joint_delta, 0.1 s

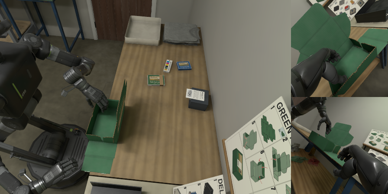R joints -17 14 35 110 105 -73 -71, 336 -288 822, 46 59 -67, 54 41 74, 40, tips 15 19 124, 21 74 125, 4 74 126, -12 75 122, -28 77 109. L joints 51 19 -55 126 23 -100 50, 418 3 922, 11 -5 -99, -93 34 -12, 62, tips 15 -8 124, 21 -85 126, 4 -85 125, -12 -86 121, -28 -88 109. Torso joints 264. Base. Camera 701 -602 1822, -2 62 -78, 100 9 4

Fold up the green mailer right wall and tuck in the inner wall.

R467400501447600555273501t500500500i500499500m500500499r500500500l500500500 L527415413462403384658501t500500500i500500500m500500500r500500500l500500500 B500500500
